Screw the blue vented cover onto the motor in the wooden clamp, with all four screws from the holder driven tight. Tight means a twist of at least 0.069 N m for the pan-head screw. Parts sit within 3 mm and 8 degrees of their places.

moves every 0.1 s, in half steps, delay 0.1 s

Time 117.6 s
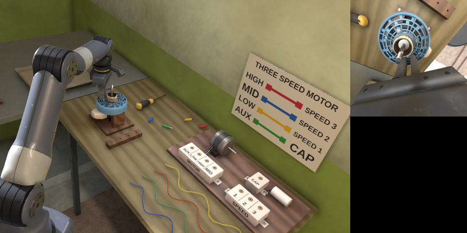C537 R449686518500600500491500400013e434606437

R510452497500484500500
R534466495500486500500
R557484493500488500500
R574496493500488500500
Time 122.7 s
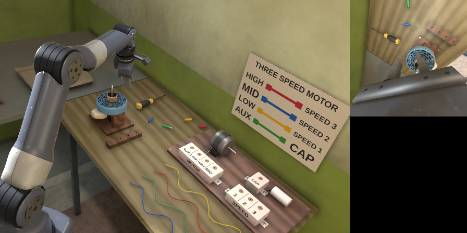C537 R476663518509596527496528404040e440597423

R520454503526498491500
R514466502518500494500
R508478501512500496500
R504488499506500498500
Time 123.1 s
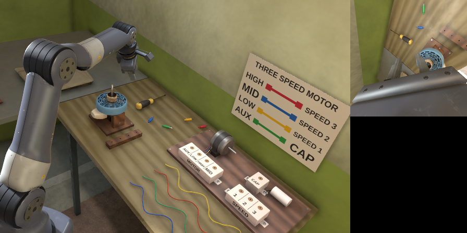C537 R480653520515588545499546411040e439592415

R503494498
hold
hold
hold
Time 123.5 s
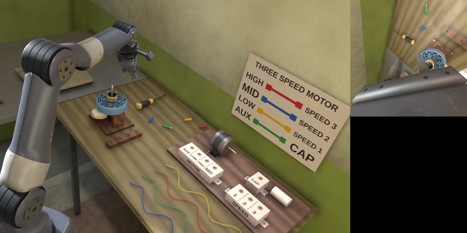C537 R480652520515587547499548412040e438591414

hold
hold
hold
hold
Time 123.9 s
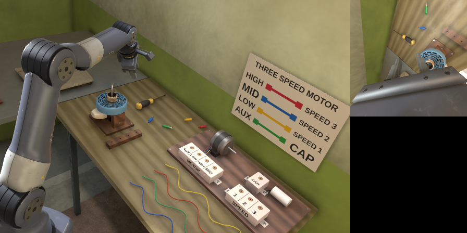C537 R480652520515587547499548412040e438591414

hold
hold
hold
hold
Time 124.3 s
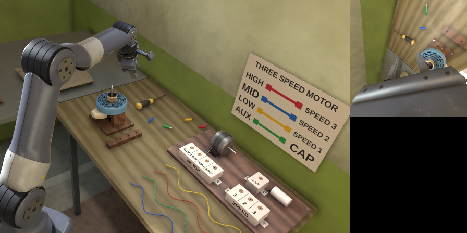C537 R480652520515587547499548412040e438591414

done
